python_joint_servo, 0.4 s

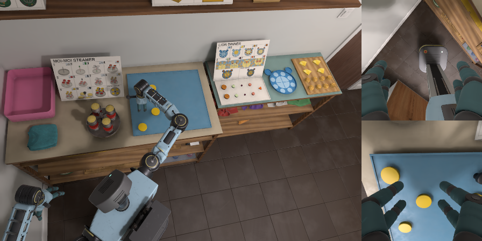R joints 101 95 -97 90 89 -93 42, 378 -564 138, 1 0 -100, 69 -73 0, 58, tips 19 -37 131, 19 37 131, -19 37 131, -19 -37 131. L joints 145 53 -105 119 -48 101 -25, 327 178 348, 0 0 -100, 0 -100 0, 112, tips 19 66 131, 19 -66 131, -19 -66 131, -19 66 131. Torso joints 657. Base. Camera -115 73 1607, 14 -43 -89, -82 -55 14
right.servo_j([1.754, 1.658, -1.695, 1.577, 1.559, -1.621, 0.730])
right.gripper.move(0.058)
right.move_thumb(0.019, -0.037, 0.131)
right.move_index(0.019, 0.037, 0.131)
right.move_middle(-0.019, 0.037, 0.131)
right.move_ring(-0.019, -0.037, 0.131)
left.servo_j([2.523, 0.928, -1.829, 2.072, -0.832, 1.759, -0.428])
left.gripper.move(0.112)
left.move_thumb(0.019, 0.066, 0.131)
left.move_index(0.019, -0.066, 0.131)
left.move_middle(-0.019, -0.066, 0.131)
left.move_ring(-0.019, 0.066, 0.131)
torso.move(0.657)
base.move(0.000, 0.000, 0.000)

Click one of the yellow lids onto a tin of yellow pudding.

right.servo_j([1.786, 1.816, -1.809, 1.480, 1.521, -1.534, 0.733])
right.gripper.move(0.059)
right.move_index(0.019, 0.038, 0.131)
right.move_middle(-0.019, 0.038, 0.131)
left.servo_j([2.522, 0.928, -1.830, 2.072, -0.834, 1.759, -0.429])
